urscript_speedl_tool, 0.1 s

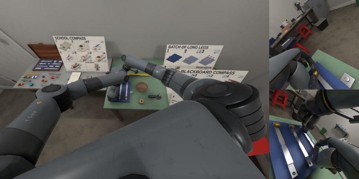R -126 674 442, -12 99 -8, -84 -14 -52, 0, tips 35 77 94, 30 110 121, 6 40 65, -13 38 59. L -169 671 293, 0 100 -1, 36 1 93, 2, tips 18 -32 107, 25 -57 109, 6 -45 64, -14 -43 56. Base. Head -24 61. Camera 695, 0 88 48, 100 0 0

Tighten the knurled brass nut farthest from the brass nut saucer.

speedl(in_tool([0.000, 0.000, 0.000, 0.00, 0.00, 0.00]), a=5) # right
rq_move(255) # right
set_thumb([0.000, 0.000, 0.000]) # right
set_index([0.000, 0.000, 0.000]) # right
set_middle([0.000, 0.000, 0.000]) # right
set_ring([0.000, 0.000, 0.000]) # right
speedl(in_tool([0.000, 0.000, 0.000, 0.00, 0.00, 0.00]), a=5) # left
rq_move(255) # left
set_thumb([0.000, 0.060, 0.020]) # left
set_index([0.010, -0.070, 0.040]) # left
set_middle([0.000, 0.000, 0.000]) # left
set_ring([0.000, 0.000, 0.000]) # left
set_base([0.000, 0.000, 0.00])
set_head([0.00, 0.00])
